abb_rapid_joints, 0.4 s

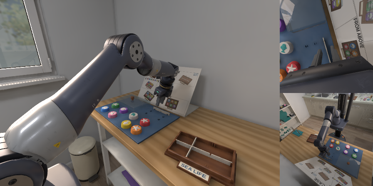R joints -11 64 38 20 71 95, 702 195 67, 7 34 -94, 100 0 7, 30. Torso joints 499. Base. Camera 142 -275 388, 61 72 -33, 75 -66 -3
MoveAbsJ [-10.8,64.3,38.1,19.7,70.9,94.6], vmax, fine, tool0;
g_MoveTo 30.2;
Set_torso [499.3];
Set_base [0.0,0.0,0.0];

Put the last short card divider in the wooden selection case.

MoveAbsJ [-10.8,65.0,38.3,19.8,70.1,94.3], vmax, fine, tool0;
g_MoveTo 14.2;
Set_base [0.0,0.3,0.0];
